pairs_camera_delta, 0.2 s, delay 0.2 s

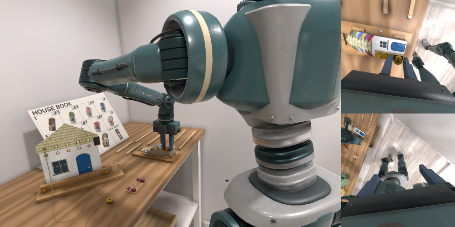R 286 -251 680, 5 96 27, 94 -14 31, 110. L -13 148 861, 4 96 28, 88 10 -47, 28. Base. Camera 438, -5 -96 -27

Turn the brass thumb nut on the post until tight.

R: position x=+0 y=+0 z=+0 | L: position x=+0 y=+0 z=+0 rotation rx=-0.7 ry=-15.9 rz=-4.6 | base forward=+0 left=+0 turn_left=+0.0
